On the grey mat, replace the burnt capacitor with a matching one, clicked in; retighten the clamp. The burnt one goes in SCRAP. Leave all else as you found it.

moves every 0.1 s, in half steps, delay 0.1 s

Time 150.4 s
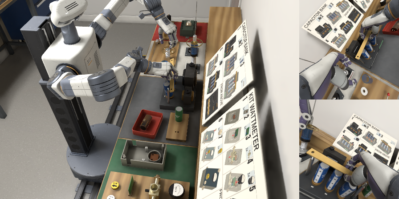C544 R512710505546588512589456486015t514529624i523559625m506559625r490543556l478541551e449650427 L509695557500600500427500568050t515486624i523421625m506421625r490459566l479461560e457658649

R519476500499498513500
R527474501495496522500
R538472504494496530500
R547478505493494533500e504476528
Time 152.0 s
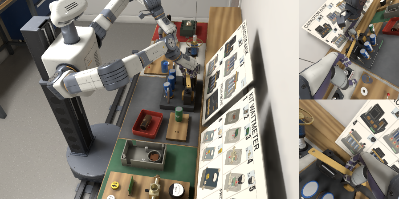C544 R533709507502600505600498495015t515528624i524559626m506559625r490543556l478541551e457649440 L509695557500600500427500568050t515486624i523421625m506421625r490459566l479461560e457658649

Rt500500499i499500500m500499500
Rt500498500i500502500m500502500
Rt500496500i500504500m500504500
Rt500491500i501514500m500513500r500499502l500499501
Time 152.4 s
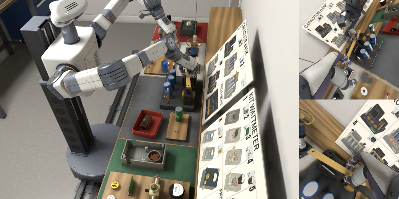C544 R533709507502600505600498495019t515526624i524560625m506560625r490543556l478541551e457649440 L509695557500600500427500568050t515486624i523421625m506421625r490459566l479461560e457658649

Rt500484500i501524500m500519500r500498504l500499504
Rt500490500i500525499r500499503l500499503
Ri499520498m500511500r500499506l501498503
Rt500501500i499504500l501498503
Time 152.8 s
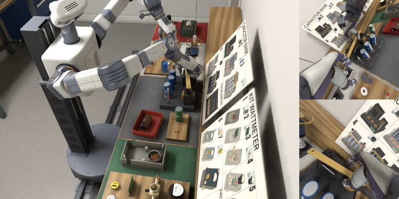C544 R533710507502600505600498495053t515513624i524583625m506578625r490541560l478540555e457649440 L509695557500600500427500568050t515486624i523421625m506421625r490459566l479461560e457658649

Ri500495501m500501500r500499505
Ri500492501m500499500r500500502 L500500500
R500498500r500500502l500500502
R500496500i500497500
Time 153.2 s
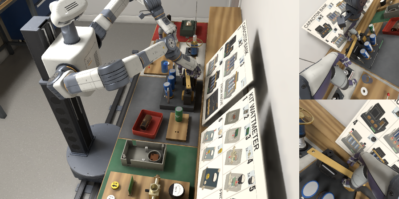C544 R533710507502600505600498495051t515514624i524581625m506580625r490540565l479538557e457649440 L509695557500600500427500568050t515486624i523421625m506421625r490459566l479461560e457658649

R500492500
R499484498l500501501
R499470498
R486464493499500498500
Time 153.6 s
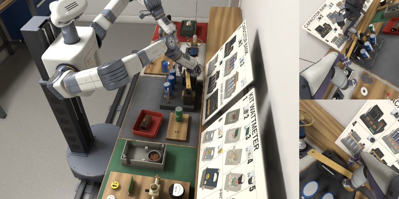C544 R533707507502600505600498495050t515514624i524579625m506580625r490541566l478539559e456649440 L509695557500600500427500568050t515486624i523421625m506421625r490459566l479461560e458658649

R458468487498500494500e469470478
R431482483498500489500e456466462
R415494480497500488500e450470456
R411504477495502489500e453478457
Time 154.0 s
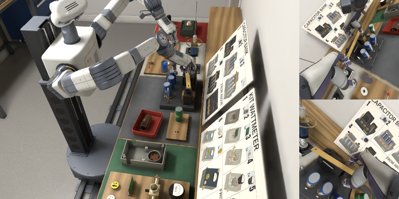C544 R524702504507600504600493495050t515514624i524579625m506580625r490541566l478539559e451644435 L509695557500600500427500568050t515486624i523421625m506421625r490459566l479461560e457658649

R409508478494502487500e454482459
R421518482495500489500e464488467
R442534485497500492500e481500479
R469546489497500495500
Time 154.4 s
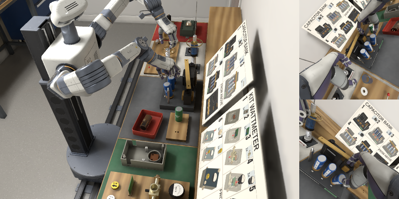C544 R507704500516599501599484495050t515514624i524579625m506580625r490541566l478539560e442640427 L509695557500600500427500568050t515486624i523421625m506421625r490459566l479461560e457658649

R492550496499500498500
R506546501
R508538502
R506528501
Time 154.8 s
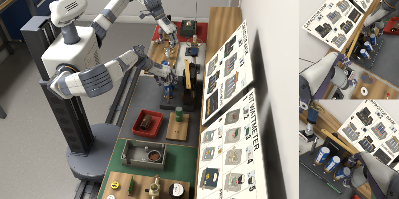C544 R506714499518598500598482495050t515514624i524579625m506580625r490541566l478539560e443643426 L509695557500600500427500568050t515486624i523421625m506421625r490459566l479461560e457658649

R503524501
R503518501
hold
hold
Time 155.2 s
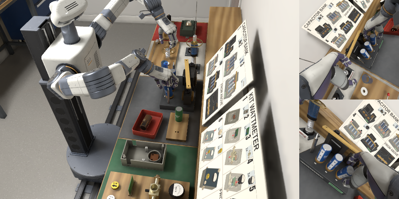C544 R506718499518598500598482495050t515514624i524579625m506580625r490541566l478539560e446646426 L509695557500600500427500568050t515486624i523421625m506421625r490459566l479461560e458658649

hold
Rt500505500i500495500m500495500
hold
Ri500495500
Rt500504500i500496500m500495500
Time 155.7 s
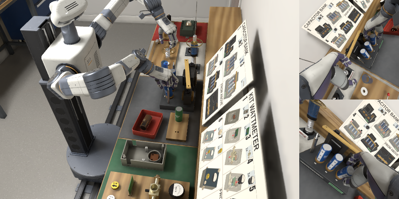C544 R506718499518598500598482495042t515518625i524575625m506575625r490541566l478539560e446646426 L509695557500600500427500568050t515486624i523421625m506421625r490459566l479461560e458658649

Rt500504500i500496500
Rt500504500i500496500m500496500
Rt500505500i500496500m500496500
Rt500505500i500496500m500496500
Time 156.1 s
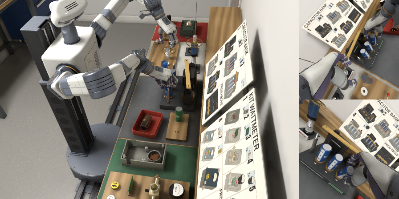C544 R506718499518598500598482495033t515522625i524570625m506571625r490541566l478539560e446646426 L509695557500600500427500568050t515486624i523421625m506421625r490459566l479461560e458658649

Rt500500499i500496500m500496500
Rt500502499i500501500m500499500
Rt501510498i499497499m500496499r500500499l501500499
Rt502520495i499493498m500493497r500500497l501500497
Rt502525493i499489497m500490496
Rt502523493r500500497
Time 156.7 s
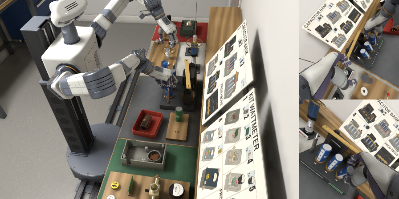C544 R506718499518598500598482495028t515525624i523568625m506569625r490541565l479539558e446646426 L509695557500600500427500568050t515486624i523421625m506421625r490459566l479461560e458658649

Rm499489496r500500497l501500498
R503498501499500503500l501500498e498492504
R504498499500500507500r500500497l500500498e499492506
R509498499499502510500r500500497l500500498e500494507
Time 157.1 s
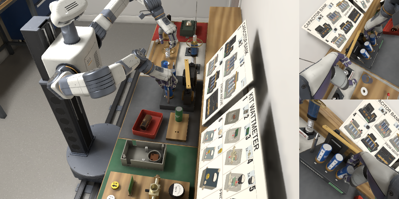C544 R507718499516599500599484495027t515526624i524568625m506568625r490540561l480539555e446646426 L509695557500600500427500568050t515486624i523421625m506421625r490459566l479461560e458658649

R512498500500502514500e503496508 Le497494499
R512498500501500516500m500489496r500501497l500501498
R513498501501500516500
R510498501500500514500
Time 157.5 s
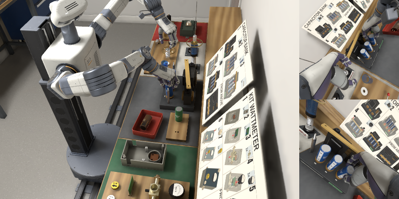C544 R508718499507600501600493495027t515526624i524568625m506568625r491541558l479540553e446645428 L509695557500600500427500568050t515486624i523421625m506421625r490459566l479461560e457658649

R508498502499500513500r499501499l500501499
R504496499
R502492499
R500488500i498489497r500501499l500501499
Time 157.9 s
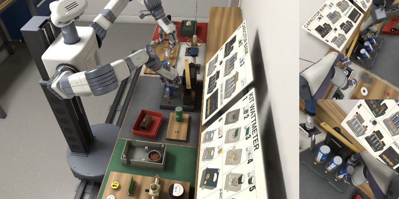C544 R509718499499600500600501495027t515526624i524568625m506568625r490542557l478541552e448645429 L509695557500600500427500568050t515486624i523421625m506421625r490459566l479461560e457658649

R500486500
hold
hold
hold
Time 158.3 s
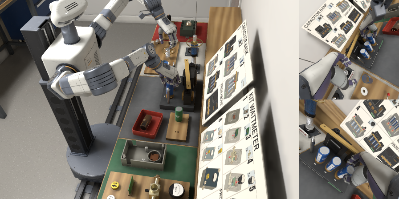C544 R509716499500600500600500494027t515526624i524568625m506568625r490543556l478542551e447645429 L509695557500600500427500568050t515486624i523421625m506421625r490459566l479461560e457658649

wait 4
R498500501502498499500
R496502501501498497500
R496502501501498497500
hold
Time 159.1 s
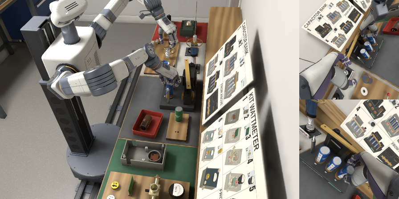C544 R509716499501600501600499495027t515526624i524568625m506568625r490543556l478542551e447645428 L509695557500600500427500568050t515486624i523421625m506421625r490459566l479461560e457658649

R500500500
R502502499
hold
R500502500
R500502500
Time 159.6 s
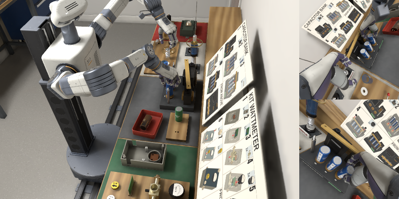C544 R509716499501600501600499496027t515526624i524568625m506568625r490543556l478542551e447645428 L509695557500600500427500568050t515486624i523421625m506421625r490459566l479461560e457658649

R500504500
R500504500
R500504500
hold
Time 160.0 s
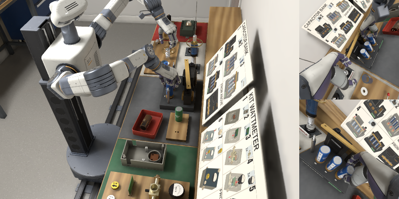C544 R509717499501600501600499496027t515526624i524568625m506568625r490543556l478542551e447646428 L509695557500600500427500568050t515486624i523421625m506421625r490459566l479461560e457658649

R500504500
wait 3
Rt502521494
hold
hold
R500506500t502523493i499488497m500488495
R500510500t502524493
R500514500
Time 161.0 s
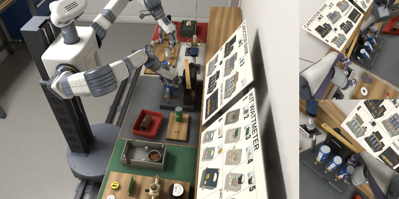C544 R509717499501600501600499496027t515526624i524568625m506568625r490543556l478542551e447646428 L509695557500600500427500568050t515486624i523421625m506421625r490459566l479461560e457658649

R500516500i498488497
R500518500
R499520498e503502505
R501522497
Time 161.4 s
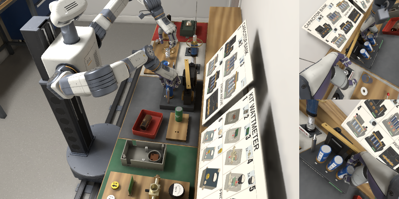C544 R509718500502600501600498496027t515526624i524567625m506568624r490543556l478542551e448646428 L509695557500600500427500568050t515486624i523421625m506421625r490459566l479461560e457658649

R501524497
R502520499
R499520498
hold
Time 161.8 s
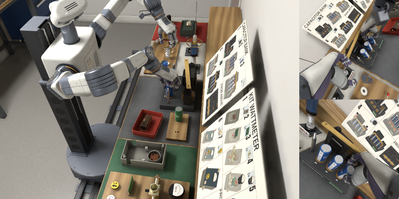C544 R509719500502600501600498496027t514526624i524567625m506568624r490543556l478542551e448646429 L509695557500600500427500568050t515486624i523421625m506421625r490459566l479461560e457658649

hold
R499512498
R499504498
R500502500
R500500500
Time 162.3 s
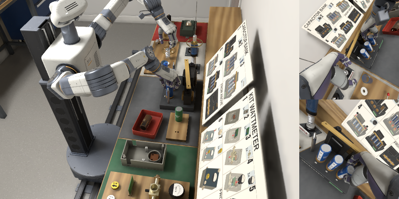C544 R509719499501600501600499496027t515526624i524567625m506568624r490543556l478542551e448646428 L509695557500600500427500568050t515486624i523421625m506421625r490459566l479461560e457658649

R500498500
R500498500
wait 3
Rt501513497i499494498m500494498
R500500500t500500499i500499500m500499500
Rt500498500i500502500m500502500
Rt500496500i500504500m500504500
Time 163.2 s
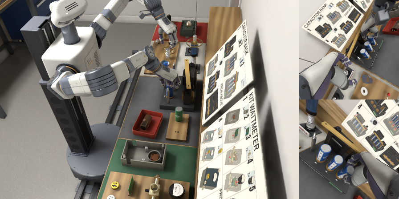C544 R509719499501600501600499496029t515524624i524568625m506569625r490543556l478542551e448646428 L509695557500600500427500568050t515486624i524421625m506421625r490459566l479461560e457658649

R498498501t500490500i500511500m500511500r500499502l500499501
R498494501t500489500i500511500m500511500r500497503l501497503
R500478500t500493500i500507500m500506500r500498506l500499504
R500462500r500499504l500499503
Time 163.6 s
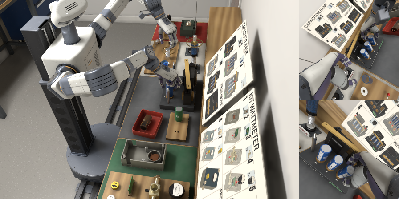C544 R509718500501600501600499496050t514515624i524579625m506580625r490540558l478540553e447646428 L509695557500600500427500568050t515486624i523421625m506421625r490459566l479461560e457658649

R502450511r500500503l501499506e489476509
R505450526r500500502e498472523
R510468548t501501500r500500502e516478542
R513490563r500500502e528490553
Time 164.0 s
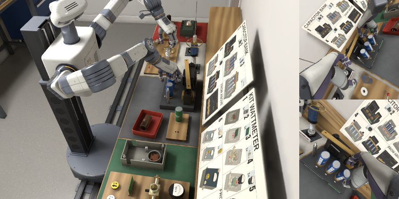C544 R510709503501600501600499496051t514514624i524580625m506579625r490540563l479539559e446642430 L509695557500600500427500568050t515486624i523421625m506421625r490459566l479461560e457658649

R510514556r500500502e530500550
R507528536m500500501r500500502
R504536517r500500502
R501538504
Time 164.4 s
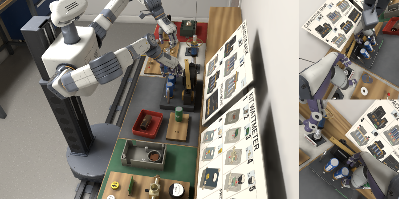C544 R512712512501600500600499496050t515514624i524580625m506580625r490540565l479539559e451641439 L509695557500600500427500568050t515486624i523421625m506421625r490459566l479461560e457658649

R500536500
R500530500
R500518500
hold
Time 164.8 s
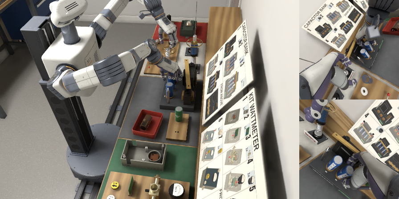C544 R512718513501600501600499496050t515514624i524580625m506580626r490540566l479539559e454644440 L509695557500600500427500568050t515486624i523421625m506421625r490459566l479461560e457658649

R500502500
hold
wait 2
R502500499t500505500i500495500m500494500
hold
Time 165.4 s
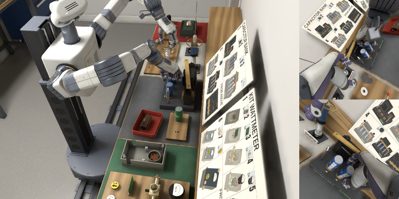C544 R512719513501600501600499496050t515514624i524579625m506579626r490540566l479539559e454645440 L509695557500600500427500568050t515486624i523421625m506421625r490459566l479461560e457658649

R501500497t500505500i500495500m500494500
Rt500504500i500495500m500494500
Rt500504500i500495500m500494500
Ri500495500m500494500
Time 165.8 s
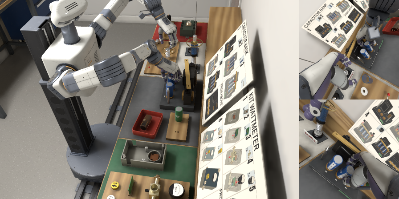C544 R512719512501600501600499496036t515520624i524573625m506571626r490540566l479539559e454645440 L509695557500600500427500568050t515486624i523421625m506421625r490459566l479461560e457658649

Rt500504500i500495500m500494500
Rt500504500i500495500m500499499
R500502500t500504500i500498500m500500499
R500504500t500508498i499497499m500494498r500500499
R500508500t501516496i499493498m500489497r500500497l500500498
